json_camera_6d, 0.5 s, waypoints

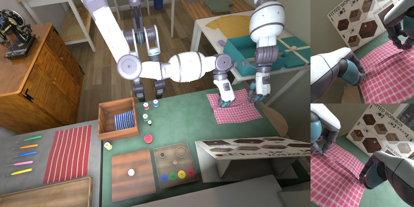R 384 6 814, 7 57 82, 22 79 -57, 0, tips 21 52 151, 26 65 153, 9 56 79. L 563 -25 821, 7 56 83, -9 -82 56, 0, tips 22 -49 152, 25 -66 153, 9 -56 79. Base. Camera 745, -7 -56 -83
{"right": {"position": [0.384, 0.006, 0.814], "rotation": [0.972, -0.223, 0.069, 0.223, 0.793, -0.567], "gripper": 0.000, "thumb": [0.021, 0.052, 0.151], "index": [0.026, 0.065, 0.153], "middle": [0.009, 0.056, 0.079]}, "left": {"position": [0.563, -0.025, 0.821], "rotation": [-0.993, 0.116, 0.010, -0.091, -0.821, 0.563], "gripper": 0.000, "thumb": [0.022, -0.049, 0.152], "index": [0.025, -0.066, 0.153], "middle": [0.009, -0.056, 0.079]}, "base": [0.000, 0.000, 0.000]}

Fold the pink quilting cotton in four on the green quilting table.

{"right": {"position": [0.385, 0.004, 0.811], "rotation": [0.973, -0.222, 0.070, 0.222, 0.794, -0.565], "gripper": 0.000, "thumb": [0.022, 0.056, 0.151], "index": [0.027, 0.060, 0.153], "middle": [0.008, 0.054, 0.091]}, "left": {"position": [0.563, -0.028, 0.818], "rotation": [-0.993, 0.116, 0.009, -0.091, -0.823, 0.561], "gripper": 0.000, "thumb": [0.024, -0.069, 0.143], "index": [0.029, -0.046, 0.144], "middle": [0.009, -0.056, 0.078]}, "base": [0.000, 0.000, 0.000]}
